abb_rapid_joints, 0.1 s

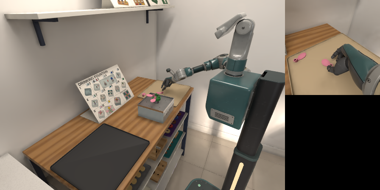R joints 86 63 -105 106 35 -49 123, 620 -242 934, 36 42 -83, 74 -67 -2, 17, tips 15 24 125, 15 70 126, 6 44 74, -10 40 66, -22 39 60. Torso joints 705. Base. Camera -127 785 1565, 61 -63 -48, -73 -68 -3
MoveAbsJ [85.8,63.2,-104.6,106.4,34.8,-49.3,123.3], vmax, fine, tool0;
g_MoveTo 17.3;
Set_thumb [15.3,24.4,124.6];
Set_index [14.9,69.9,125.6];
Set_middle [6.2,43.5,74.0];
Set_ring [-10.0,40.0,66.0];
Set_little [-21.5,39.3,59.8];
Set_torso [705.2];
Set_base [0.0,0.0,0.0];

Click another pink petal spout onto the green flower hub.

MoveAbsJ [89.6,58.6,-105.8,104.4,42.3,-59.2,116.2], vmax, fine, tool0;
g_MoveTo 17.0;
Set_thumb [15.4,24.4,124.6];
Set_index [14.7,69.5,125.5];
Set_middle [5.9,43.2,73.4];
Set_ring [-10.1,39.9,66.0];
Set_little [-21.3,39.2,60.3];
Set_base [-0.1,0.1,0.0];
